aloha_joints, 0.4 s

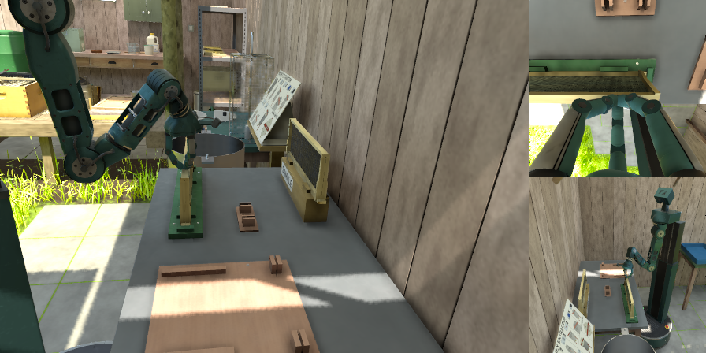R joints 24 1 140 32 -107 149, 361 -64 171, 4 1 -100, -90 -43 -4, 0, tips 0 -7 152, 5 3 151, -10 6 153. Torso joints 751. Base. Camera -162 -922 554, 65 66 -38, 73 -68 5
[0.426, 0.011, 2.447, 0.560, -1.876, 2.601, 0.00, 0.000, -0.007, 0.152, 0.005, 0.003, 0.151, -0.010, 0.006, 0.153, 0.751, 0.000, 0.000, 0.000]

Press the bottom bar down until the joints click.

[0.361, 0.073, 2.474, 0.539, -1.945, 2.684, 0.23, 0.000, 0.019, 0.134, -0.026, -0.015, 0.124, 0.023, -0.014, 0.125, 0.751, 0.000, 0.000, 0.000]
